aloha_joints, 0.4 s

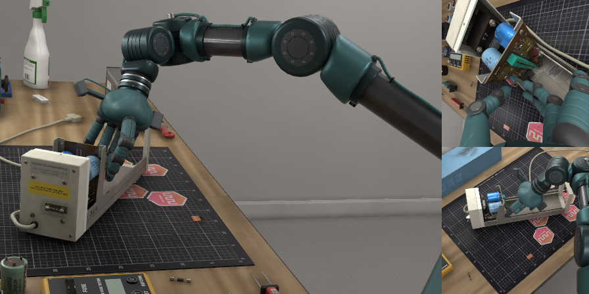R joints 88 59 48 -78 54 114, 268 -665 89, 58 13 -81, -48 -74 -47, 21, tips 0 -18 143, 35 98 134, 12 20 146, -12 22 146, -35 98 134. Camera 1244 1 521, -86 -40 -30, -45 89 11
[1.538, 1.032, 0.832, -1.362, 0.935, 1.985, 0.16, 0.000, -0.018, 0.143, 0.035, 0.098, 0.134, 0.012, 0.020, 0.146, -0.012, 0.022, 0.146, -0.035, 0.098, 0.134]

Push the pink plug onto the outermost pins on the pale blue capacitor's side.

[1.550, 1.044, 0.800, -1.399, 0.943, 2.018, 0.29, 0.000, -0.029, 0.144, 0.035, 0.103, 0.129, 0.012, 0.025, 0.146, -0.012, 0.026, 0.146, -0.035, 0.103, 0.129]
